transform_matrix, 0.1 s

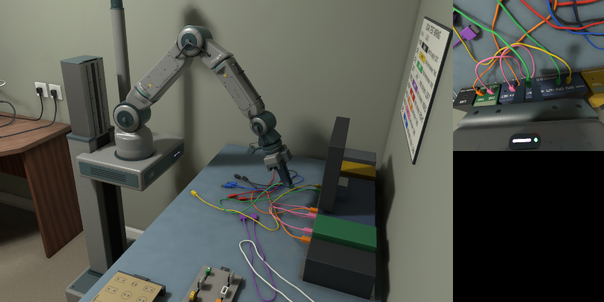R 678 -10 102, 47 -3 -88, 9 100 1, 11. Base. Camera 838 -1073 710, -31 85 -43, 93 36 3
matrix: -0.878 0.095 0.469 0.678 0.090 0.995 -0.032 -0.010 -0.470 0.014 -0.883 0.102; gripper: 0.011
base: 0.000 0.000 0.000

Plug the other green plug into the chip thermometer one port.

matrix: -0.882 0.077 0.465 0.683 0.073 0.997 -0.027 0.052 -0.466 0.010 -0.885 0.100; gripper: 0.000
